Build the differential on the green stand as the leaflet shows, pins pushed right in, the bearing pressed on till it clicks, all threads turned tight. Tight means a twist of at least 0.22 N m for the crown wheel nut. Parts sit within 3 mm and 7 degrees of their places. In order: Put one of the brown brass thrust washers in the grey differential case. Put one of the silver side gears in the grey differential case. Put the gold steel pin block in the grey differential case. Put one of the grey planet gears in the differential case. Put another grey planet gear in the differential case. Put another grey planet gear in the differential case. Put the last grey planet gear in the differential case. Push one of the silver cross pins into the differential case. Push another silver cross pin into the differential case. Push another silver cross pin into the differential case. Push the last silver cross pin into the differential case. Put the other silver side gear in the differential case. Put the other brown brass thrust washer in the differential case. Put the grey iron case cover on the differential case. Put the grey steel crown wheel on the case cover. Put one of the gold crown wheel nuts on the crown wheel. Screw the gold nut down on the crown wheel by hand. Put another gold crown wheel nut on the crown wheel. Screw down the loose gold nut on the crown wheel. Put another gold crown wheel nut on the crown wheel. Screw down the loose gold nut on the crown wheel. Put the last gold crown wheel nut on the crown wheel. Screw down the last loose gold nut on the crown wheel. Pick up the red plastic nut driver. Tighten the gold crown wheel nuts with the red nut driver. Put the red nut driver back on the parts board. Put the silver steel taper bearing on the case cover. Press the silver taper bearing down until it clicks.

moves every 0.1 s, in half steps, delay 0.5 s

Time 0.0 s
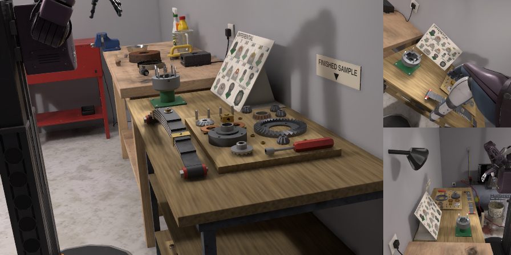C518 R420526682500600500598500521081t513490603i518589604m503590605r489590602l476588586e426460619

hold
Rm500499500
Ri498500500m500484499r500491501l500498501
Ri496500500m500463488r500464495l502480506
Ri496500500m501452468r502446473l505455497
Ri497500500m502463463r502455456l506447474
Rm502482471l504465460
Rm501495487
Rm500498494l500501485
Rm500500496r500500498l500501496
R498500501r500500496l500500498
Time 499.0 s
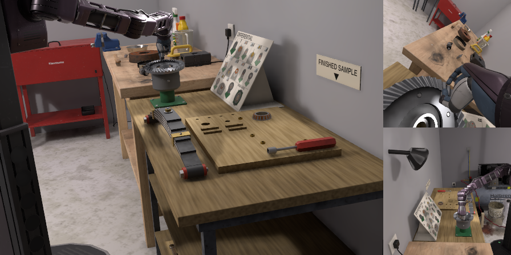C518 R462584759502600495481505598006t516528591i514556593m505538553r491536547l482535543e443536678

Rt503526476i507471477
hold
hold
R496502497502500499500t501516490i504482491
Rt500499500i500499500
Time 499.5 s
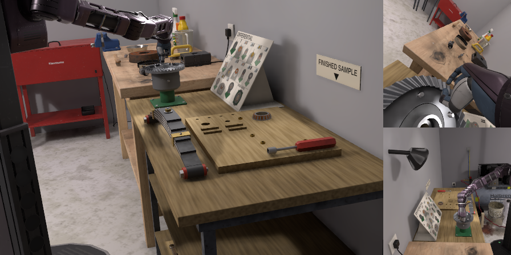C518 R461588759502600495481505598005t515529590i514556594m505538553r491536547l482535543e442537678

R495502498t499498500i499502500
Rt500496500i493505500
Rt500489500i497510499m500499502r500500501l500500501
Rt499487502i497510498m500499505r500499504l501498502
Rt499490502i499503498m500498506r500499503l500498504
Rt499496500m500499506r500498505l500499503
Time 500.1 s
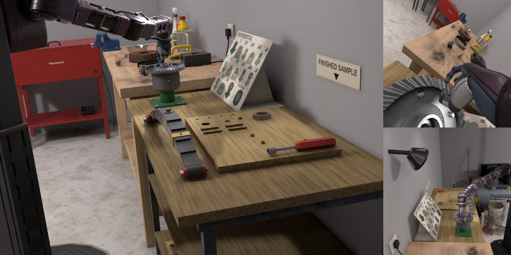C518 R461588759502600496481504598005t515529590i521556594m505538553r491536547l482535543e442538678

R497490499m500500505r500500503l500500502
R497476499i500498500r500501503l500501503
R497462499r500500502
R497450499r500500502l501500501
R496450500l501500501
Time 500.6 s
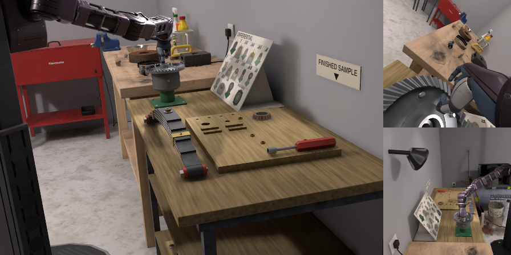C518 R461588759502600496481504598023t514516591i513566592m505536557r491535550l482533545e442538678

R497458499r500500501
R497474499r500499501
Rl500499501
R496496500
hold
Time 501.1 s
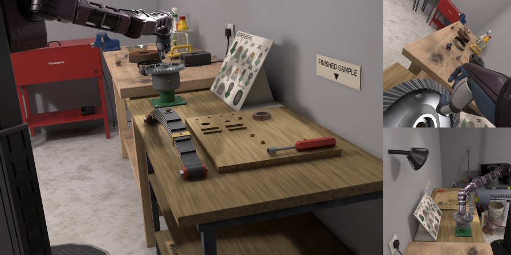C518 R461580759502600496481504598021t514516590i513563592m505536562r491535554l482534549e444534677

hold
hold
hold
hold
hold
R496496502503498501500
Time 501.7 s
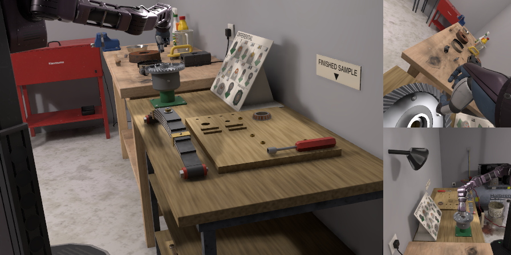C518 R461576759502600496481504598021t514516590i513563592m505536562r491534556l482533550e445533676

R493492503505496502500
R490488507510492502500
R486482509514486502500
R484476512519484502500e507496492
R480472514523482502500e512490488
R481466516529480504500e513490489
R481460516531478505500e511490486
R481454516536480505500e514490482
R483446515540482505500e515490480
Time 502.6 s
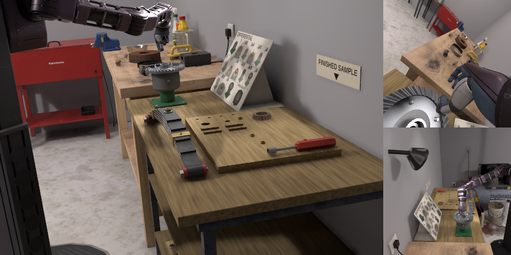C518 R460573761500600504473496596021t514516590i513563592m505536562r491534556l482533550e446533675

R486442513542486504500e516488477
R493438512544490503500e513492476
R501436511546496503500e515490475
R508436507546502503500e516490473
R521438501543510502500e518486467
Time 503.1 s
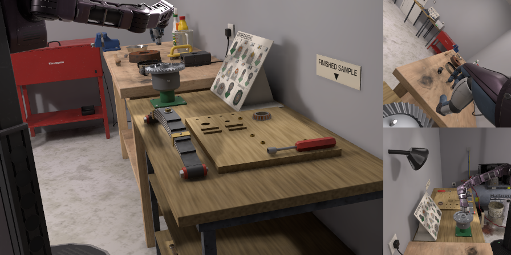C518 R455563766494595531458469585021t514516590i513563592m505536562r491534556l482533550e449530671

R532442498539518503500e516486464
R543450493534524501500e515488466
R552460488528530502500e514488464
R562476481519534502500e513488463
R568494474508538503500e513492467
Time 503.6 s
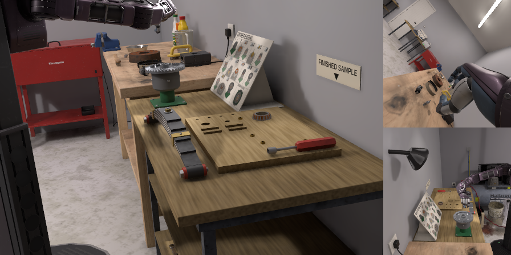C518 R456547770490576565455439565021t514516590i513563592m505536562r491534556l482533550e453527664

R570508466497540504500e512492465
R569526458488538503500e510488462
R563542450479536503500e510486462
R555556443471534505500e509488463
R548564435464530508500e507486459
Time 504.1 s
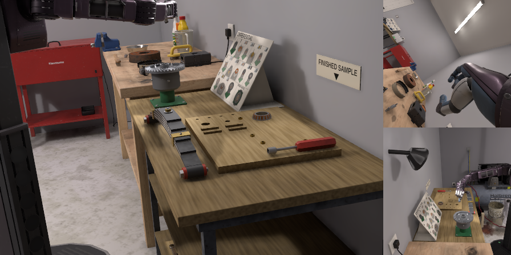C518 R470537768508558581472424558021t514516590i513563592m505536562r491534556l482533550e457523655

R550572420460526510500e507484459
R553572408457524512500e506490462
R556570395455522513500e505488460
R549564390454518515500e503488461
R538554391458514518500
